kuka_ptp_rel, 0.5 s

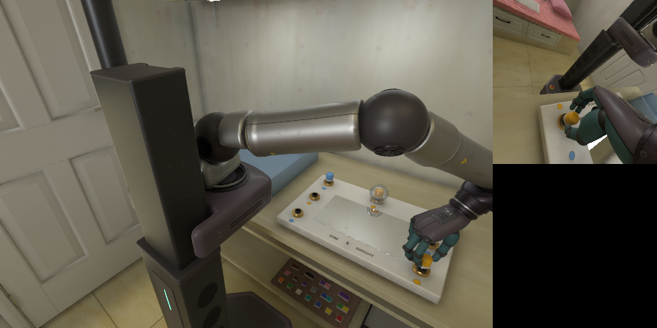R joints 80 76 46 60 -47 99 -173, 282 -445 77, 0 0 -100, -73 68 0, 32, tips 15 23 124, 24 70 125, 6 71 125, -10 40 66, -21 39 59. Torso joints 707. Base. Camera -309 -426 606, 64 59 -49, 65 -75 -5

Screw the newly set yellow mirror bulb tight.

PTP_REL {A1 0.20, A2 0.11, A3 0.00, A4 0.05, A5 0.10, A6 -0.04, A7 0.26}
GRIP(20.7)
SET_thumb({thumb_x 0.5, thumb_y 4.0, thumb_z 0.0})
SET_index({index_x 0.0, index_y -6.6, index_z 1.1})
SET_middle({middle_x -0.9, middle_y -7.6, middle_z 0.1})
